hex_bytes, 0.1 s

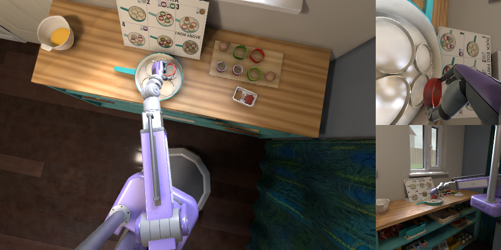R -109 1045 372, 60 73 32, -47 0 88, 37, tips 15 8 122, 15 88 122, 7 32 70, -8 28 64, -17 31 56. Base. Camera 1105, 0 100 8, 100 0 0

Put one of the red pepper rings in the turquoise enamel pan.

83B80F83A800800800C2F800800800800800800800800800800800800800800800800800800
